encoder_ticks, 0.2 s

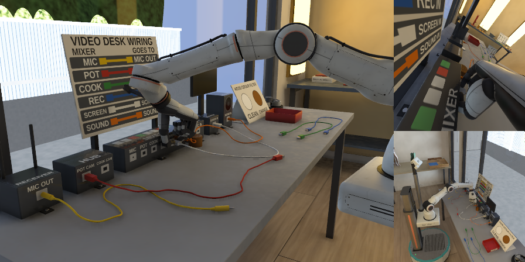R joints -30 59 51 -73 110 94, 731 212 29, 10 -8 -99, -1 -100 8, 2, tips 21 55 153, 24 91 156, 9 64 89, -14 60 80, -31 59 72. Torso joints 394. Base. Camera -90 999 372, 65 -72 -25, -74 -67 0
1704,2716,2623,1217,3301,3113,2,21,55,153,24,91,156,9,64,89,-14,60,80,-31,59,72,394,0,0,2048

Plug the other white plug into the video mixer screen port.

1703,2701,2650,1225,3261,3115,0,27,71,145,27,74,147,9,64,89,-14,61,79,-31,59,72,394,0,0,2048
